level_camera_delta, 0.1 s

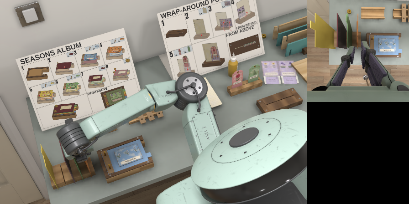R -336 1146 787, -15 89 43, 94 -1 35, 16. Base. Camera 1337, -7 76 65, 100 9 0

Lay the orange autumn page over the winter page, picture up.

R498514507500500500500
